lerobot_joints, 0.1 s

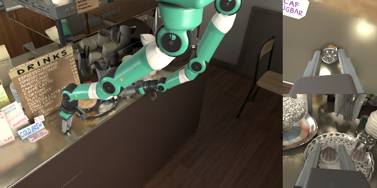R joints -15 9 43 -3 15 2, 454 -74 978, 89 25 -38, 27 -96 0, 30. L joints 14 39 32 0 -52 0, 487 322 980, 30 7 -95, 25 -97 0, 30. Torso joints 540. Base. Camera -321 796 1838, 48 -63 -61, -80 -60 -1
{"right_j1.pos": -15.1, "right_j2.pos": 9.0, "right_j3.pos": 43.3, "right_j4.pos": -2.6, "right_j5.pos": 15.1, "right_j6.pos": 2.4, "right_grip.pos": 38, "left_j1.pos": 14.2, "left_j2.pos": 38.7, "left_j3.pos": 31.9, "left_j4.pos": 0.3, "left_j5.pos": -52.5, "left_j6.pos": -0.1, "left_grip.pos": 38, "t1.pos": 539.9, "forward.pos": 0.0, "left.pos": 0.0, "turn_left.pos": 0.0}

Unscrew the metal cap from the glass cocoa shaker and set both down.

{"right_j1.pos": -15.0, "right_j2.pos": 8.8, "right_j3.pos": 43.5, "right_j4.pos": -2.7, "right_j5.pos": 14.9, "right_j6.pos": 2.5, "right_grip.pos": 2, "left_j1.pos": 14.2, "left_j2.pos": 38.6, "left_j3.pos": 32.1, "left_j4.pos": 0.3, "left_j5.pos": -52.6, "left_j6.pos": -0.1, "left_grip.pos": 0, "t1.pos": 539.8, "forward.pos": -0.1, "left.pos": -0.1, "turn_left.pos": 0.0}
